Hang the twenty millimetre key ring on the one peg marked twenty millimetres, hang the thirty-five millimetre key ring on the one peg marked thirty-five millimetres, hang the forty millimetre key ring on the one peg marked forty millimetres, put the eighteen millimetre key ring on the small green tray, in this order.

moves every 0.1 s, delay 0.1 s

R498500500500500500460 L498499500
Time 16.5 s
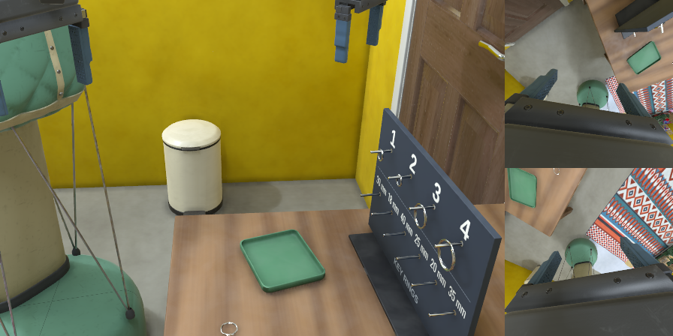C530 R435567405500600500441500419110e315531364 L545580488500600500441500419110e530554608

R503502501499499499460
R510505503498497497460
R521509507496494494460
R532513511495492490466 L499500500
R540517513494490488500e533501499
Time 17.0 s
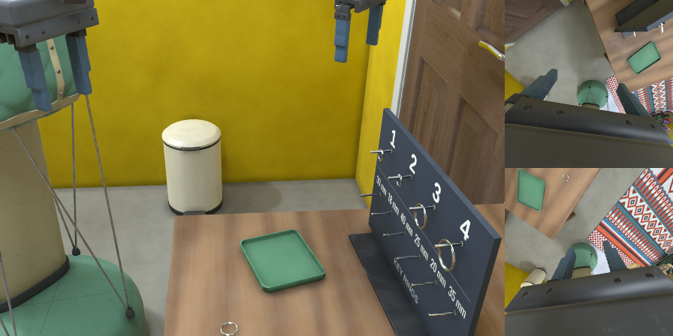C530 R442570407507600496446500416041e319531364 L544580488500600500441500419110e530554608

R542518514493489488500e536501500
R544518515492488487500e539503501
R544519515492488486500
R544518515492488486500
R544518515492489487500
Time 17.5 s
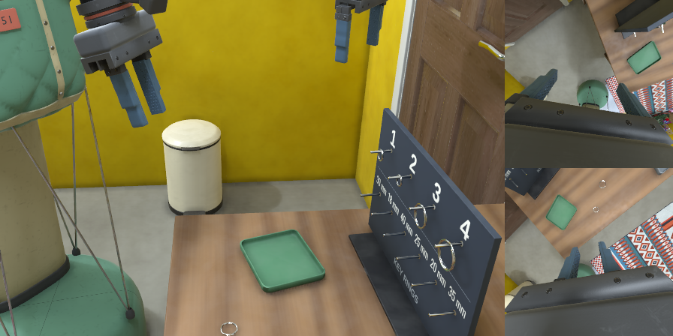C530 R467580415531594487465498406036e334533364 L545580488500600500441500419110e530554608

R545518515492489486500
R545519515493488486500e537512504
R544518515493488487500e537511505
R544518516492488487500 L498499499
R545518516492488486500
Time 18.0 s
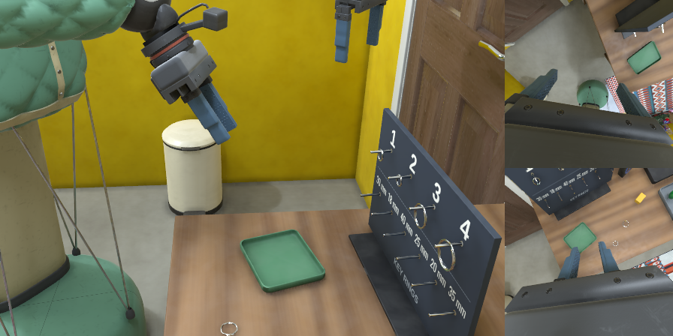C530 R492590424556582484485491402036e351539365 L545580488500600500441500419110e530554608

R545518515492488486500
R544518515492488486500
R545518515492488486500
R544518515493489487500
R541516514493490487500
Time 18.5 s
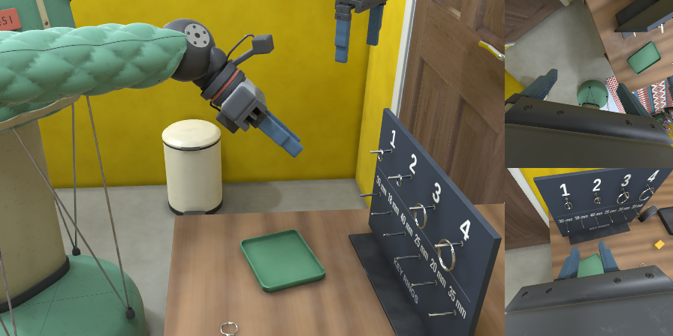C530 R518600433577563488504477403036e368550369 L545580488500600500441500419110e530554608

R536514513494490488500
R528512510495492491500
R520509507496494493500e522514510
R513505505497496495500
R506503502
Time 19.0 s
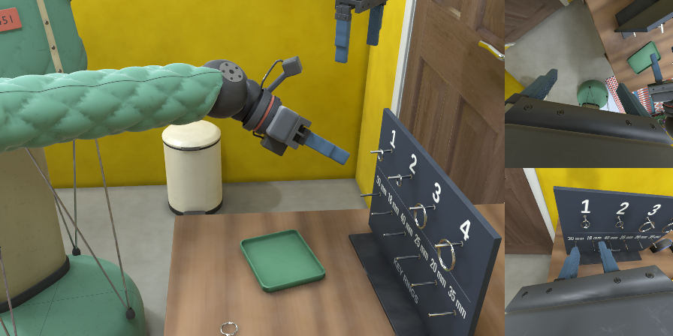C530 R534606439587549495513467407036e380561373 L545580488500600500441500419110e530554608

L498500500
R499499500500500499500
hold
hold
R503499500
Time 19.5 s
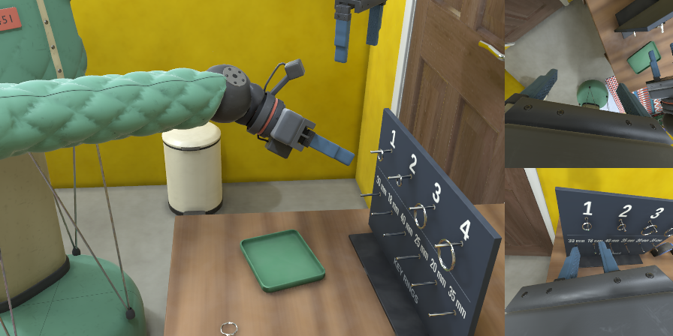C530 R536607439588547495513466407036e381562373 L545580488500600500441500419110e530554608

R509500500
R515500501
R520500501
R520499501
R517499502
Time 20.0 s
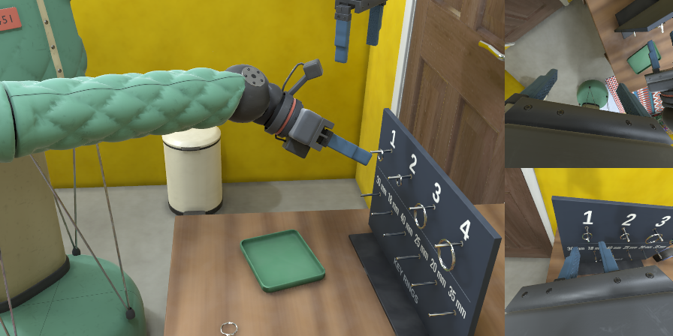C530 R544607440588547495513466407036e386562376 L545580488500600500441500419110e530554608

R514499501 L498499500
R511499502
R507499501
R504499501
R502500500
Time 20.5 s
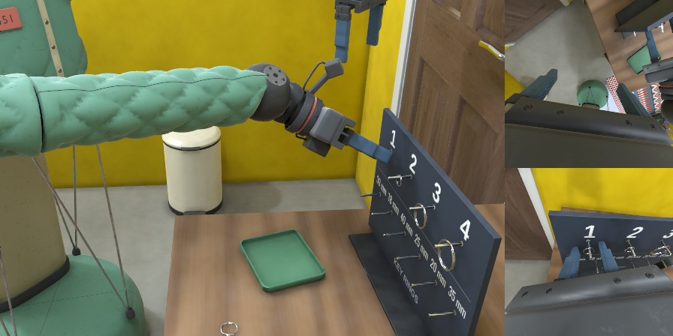C530 R551607441588547495513466407036e393562379 L545580488500600500441500419110e530554608

hold
hold
R498499500500500500479
hold
hold
hold
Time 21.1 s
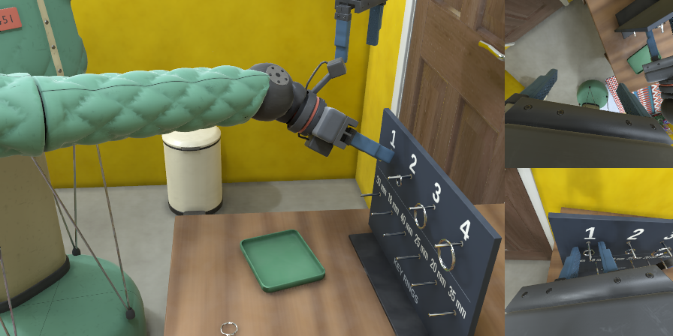C530 R551607441588547495513466407024e393562380 L545580488500600500441500419110e530554608

hold
hold
R499500500500500500494
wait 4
R497500500
hold
hold
R498499499
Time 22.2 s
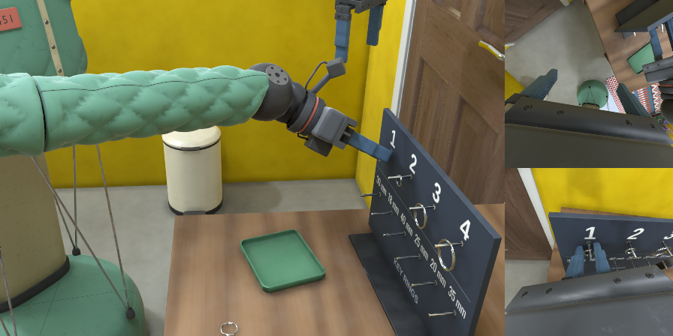C530 R551607441588547495513466407019e393562380 L545580488500600500441500419110e530554608

R496497499
R492494499
R483495498
R475498496
R471502492
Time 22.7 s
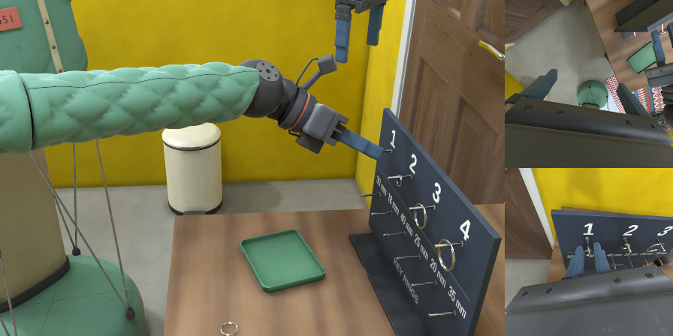C530 R546605440588547495513466407019e390561378 L545580488500600500441500419110e530554608

R473504487
R484511475
R496517463
R505521456
R508521453
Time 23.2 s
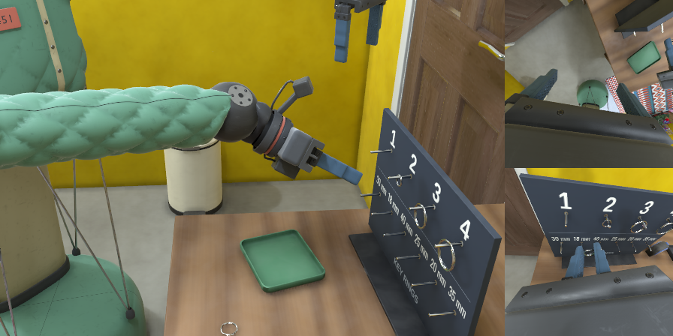C530 R538611427588547495514466407019e379563372 L545580488500600500441500419110e530554608

R509522453
R509523452
R509521453
R508520456
R506516464e514499506
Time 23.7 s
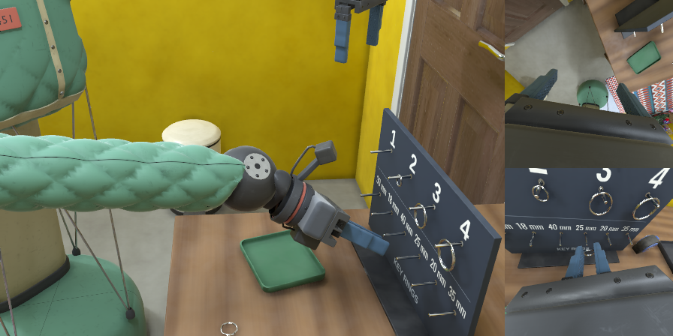C530 R545624401588547496514466407019e376566371 L545580488500600500441500419110e530554608

R505514470e514498506
R503508480e515499506
R501507487e511501505
Re511498505
hold
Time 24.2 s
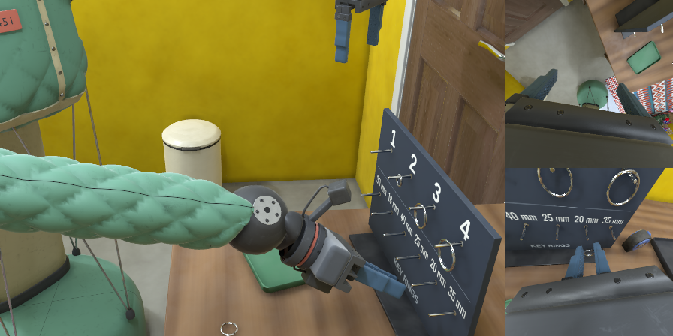C530 R547629389588547495514466407019e378566372 L545580488500600500441500419110e530554608

R498499500
R498501500
R500500500
R505500501
R510500502
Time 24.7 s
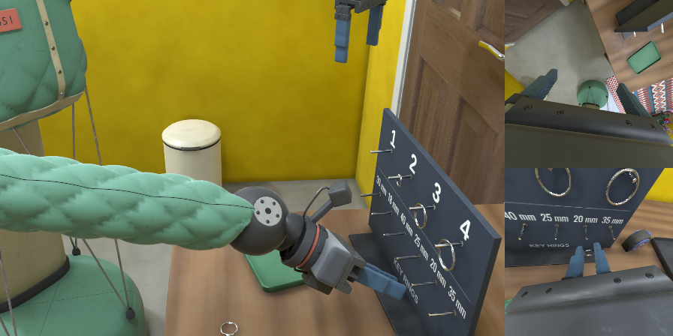C530 R548629389588547495513466407019e378566372 L545580488500600500441500419110e530554608

R514500503
R516500503
R515500503
R512500501
R507501502
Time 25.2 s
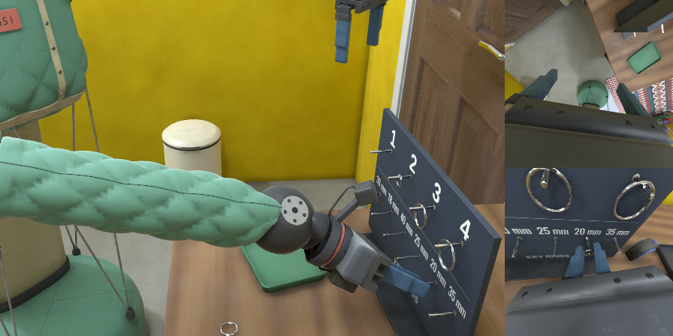C530 R556630390588547496514466407019e386565376 L545580488500600500441500419110e530554608

R502503500500500499510
R500503500500500499509
R499501500500500500500
hold
R498500501
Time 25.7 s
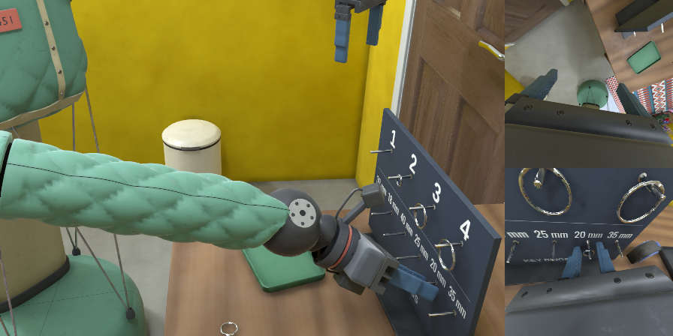C530 R558631390588547495513466407028e389566377 L545580488500600500441500419110e530554608

hold
hold
hold
R491500499
R483500498
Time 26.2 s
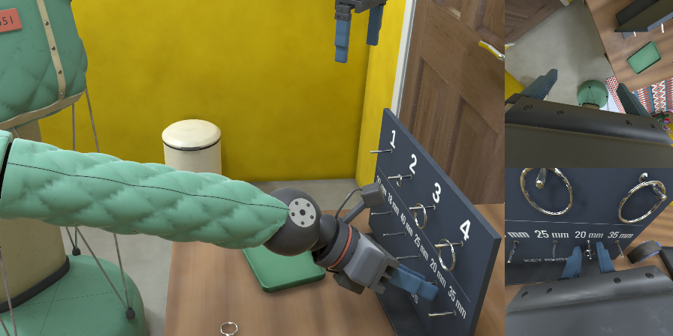C530 R558631391588547495514466407028e389566377 L545580488500600500441500419110e530554608

R475499497
R470497498500500500523
R472488503
R480477509
R491469515
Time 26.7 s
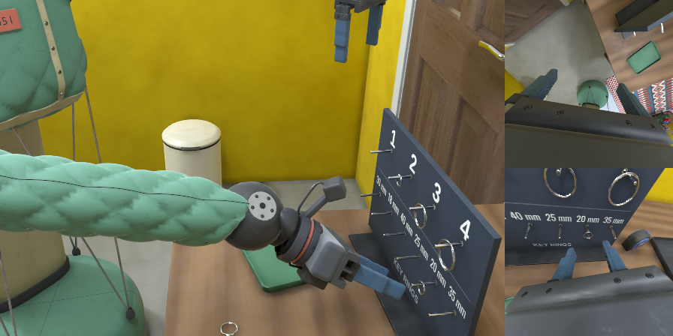C530 R545627391588547495513466407051e376566371 L544580488500600500441500419110e530554608

R499466518
R502468518
R501475513
R500483508 L498499500
R499489505
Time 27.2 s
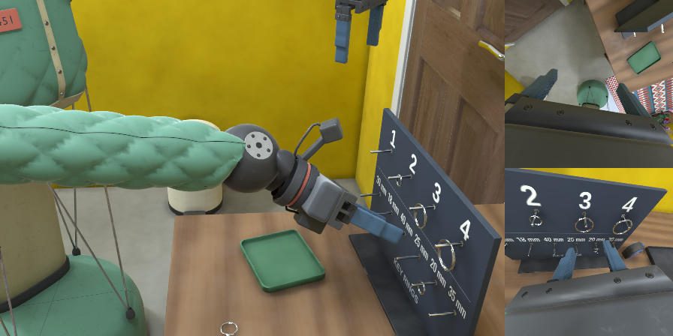C530 R545611399588547495513466407051e375557371 L545580488500600500441500419110e530554608

R499495502
R499498500
hold
hold
R506499501 L498499499
R513498502e525496511
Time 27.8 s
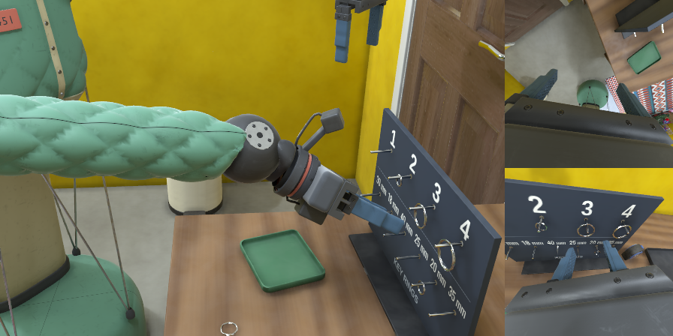C530 R545609400588547495513466407051e375555371 L545580488500600500441500419110e530554608

R517499503e528494513
R518499503
R516499502 L498500500
R512499502
R507499501
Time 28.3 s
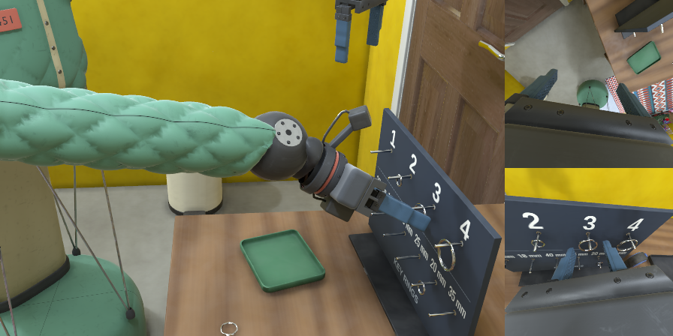C530 R554609401588547495514466407051e384552375 L545580488500600500441500419110e530554608

R503500501
R500500500
R499500500
R499500500500500500478
hold
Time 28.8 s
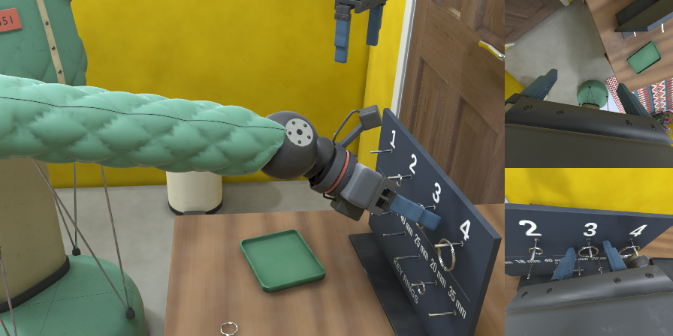C530 R557609401588547495514466407051e387552377 L545580488500600500441500419110e530554608

hold
R498499500
hold
hold
R498500500500500500494
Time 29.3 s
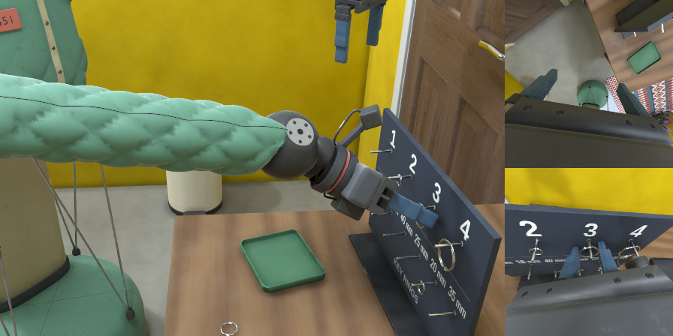C530 R557609401588547495514466407034e387552377 L545580488500600500441500419110e530554608

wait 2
R497497500
R494494499
R486495498
R478499497
R474501496
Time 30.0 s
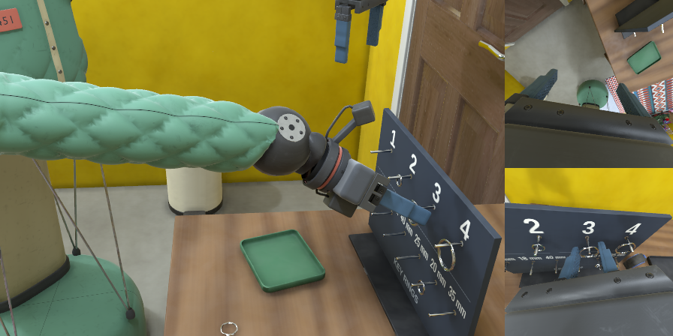C530 R553607400588547495513466407034e384551375 L545580488500600500441500419110e530554608

R473503493
R479511487
R488519480
R499527473
R507530469
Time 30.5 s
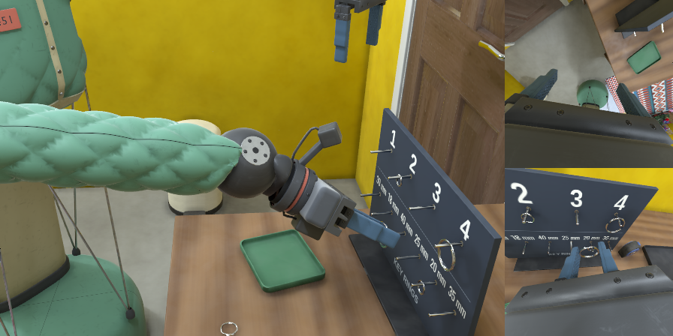C530 R544615391588548495514466407034e374555371 L545580488500600500441500419110e530554608

R509530469
R507529470 L498499500
R505522477
R503517482
R502512487
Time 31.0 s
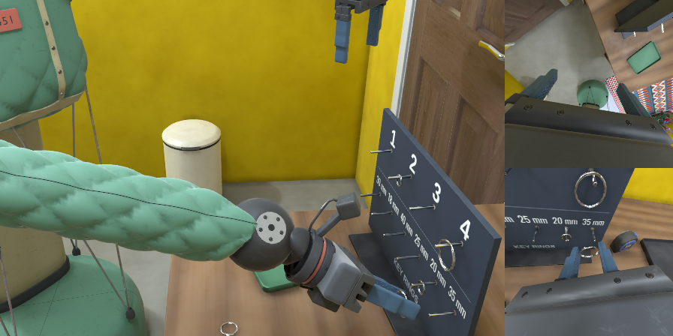C530 R549629377588547496514466407034e380560373 L545580488500600500441500419110e530554608

R501508492
hold
hold
hold
hold
hold
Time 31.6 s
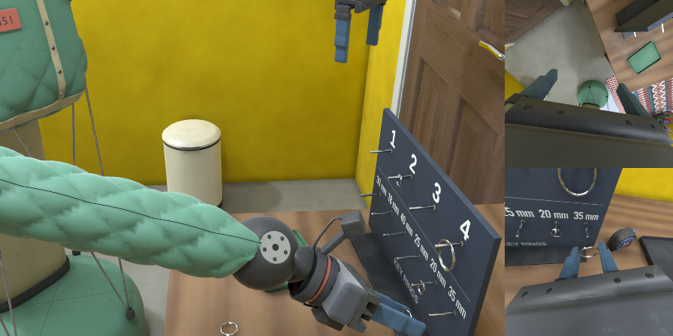C530 R550631375588547495514466407034e381561373 L545580488500600500441500419110e530554608

R504500501
R511500502
R515500503
R516501502
R515500503
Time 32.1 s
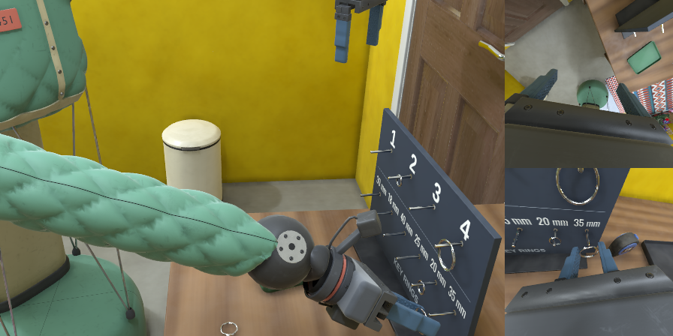C530 R555631376588548496514466407034e386559376 L545580488500600500441500419110e530554608

R513500503
R507502502
R502504501500500499510
R499503500500500499509
L498499499
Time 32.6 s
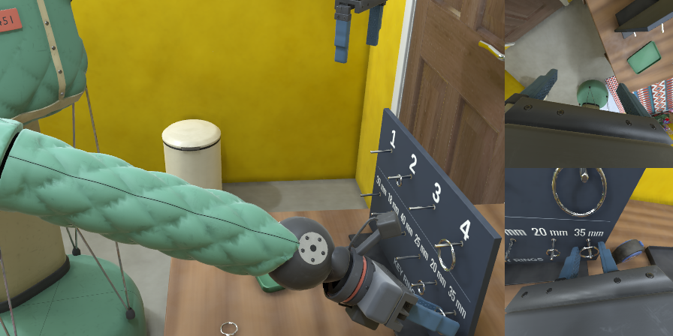C530 R561633376588547495514466407036e393559380 L545580488500600500441500419110e530554608

hold
R498501501
R498501501
hold
hold
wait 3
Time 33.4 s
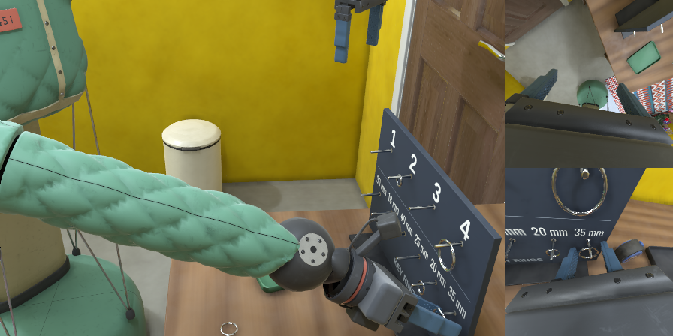C530 R561633376588547495513466407043e393560380 L544580488500600500441500419110e530554608

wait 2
R498500502
hold
R497501501
hold
R498500501
R497500501
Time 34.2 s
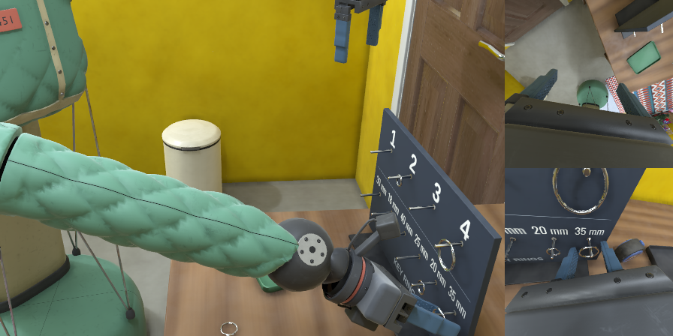C530 R560633377588547495513466407043e392560379 L544580488500600500441500419110e530554608

R491500500
R483500499
R474499498 L498499500
R470497497500500500513
R473487499
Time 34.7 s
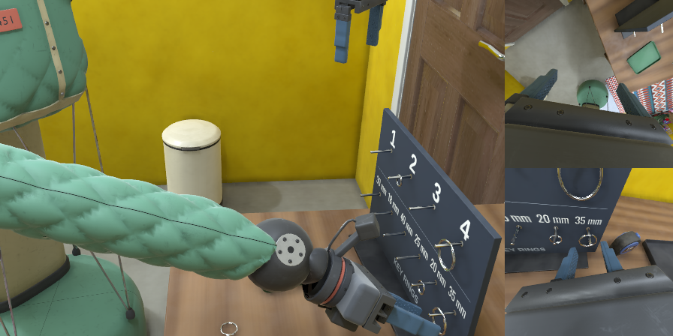C530 R553632376588547495513465407043e385562375 L544580488500600500441500419110e530554608

R480476504
R491467507
R500464509 L499500500
R503465509e516465509
R502473507e515471509
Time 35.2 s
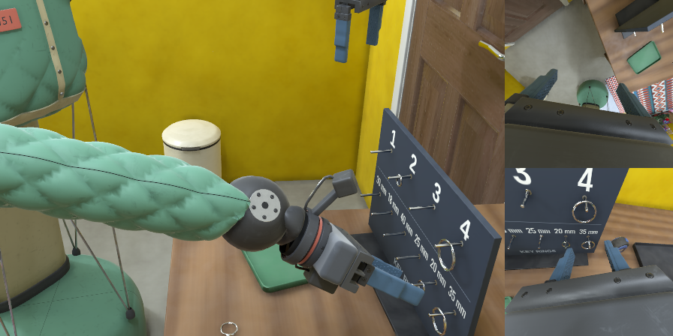C530 R547617378588547495513465407056e377554372 L545580488500600500441500419110e530554608

R501481504
R499489502
R499495502
hold
R499500500
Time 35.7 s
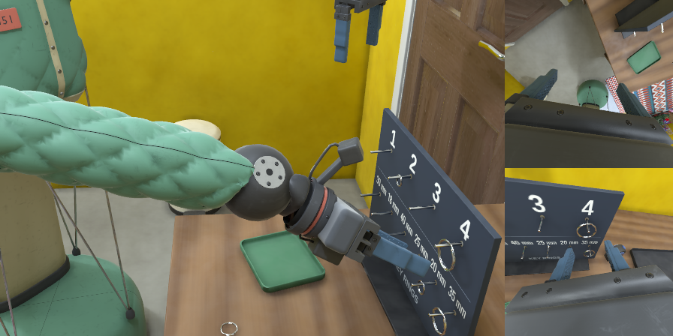C530 R548609380588547495513465407056e377545373 L544580488500600500441500419110e530554608

hold
R499500500
R505500501
R512499501
R517499502
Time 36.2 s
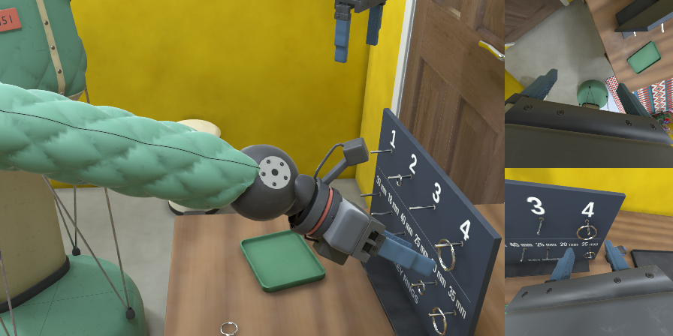C530 R550609380588547495513466407056e379544374 L544580488500600500441500419110e530554608

R518499503
R514499503
R511500502
R506500502
R503500502
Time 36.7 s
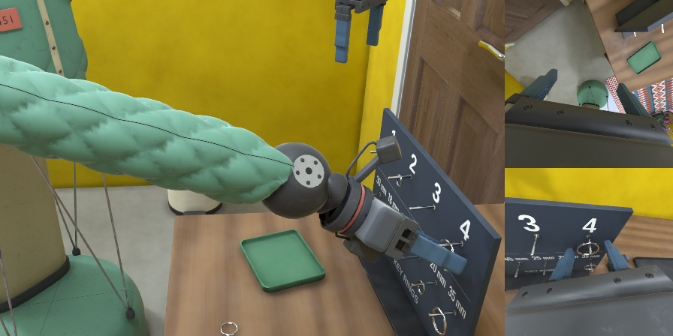C530 R559609381588547495514466407056e388542379 L545580488500600500441500419110e530554608

hold
hold
R499500500500500500478
hold
R498500501
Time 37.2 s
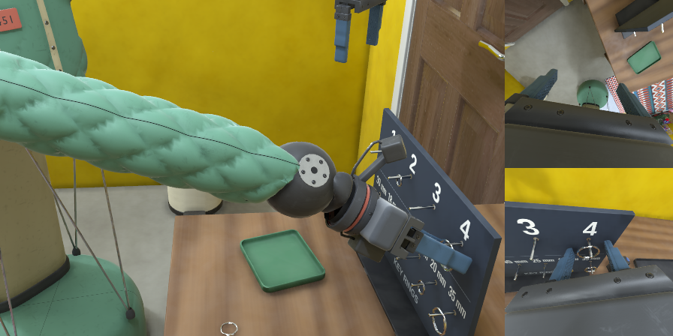C530 R560609381588547495514465407056e390541380 L545580488500600500441500419110e530554608

hold
hold
hold
R498501501501500500494
hold
R498501501500500500500
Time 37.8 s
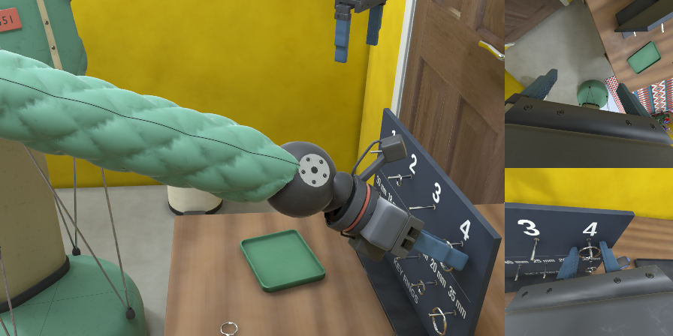C530 R560609382588547496514466407039e390541380 L545580488500600500441500419110e530554608

hold
hold
R495498500
R492496500
R483496499
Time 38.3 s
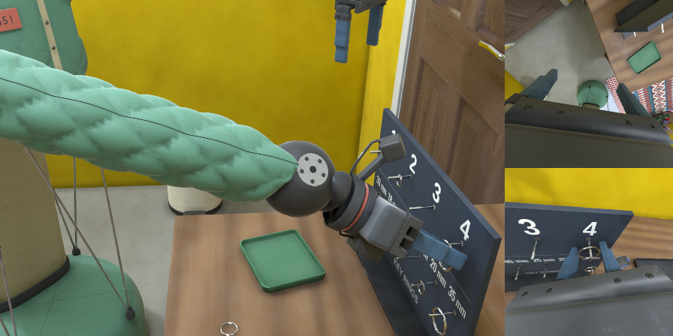C530 R559609381588547495514466407039e390541380 L545580488500600500441500419110e530554608

R474498498
R468502499
R470506506 L498499499
R479514519
R488521532
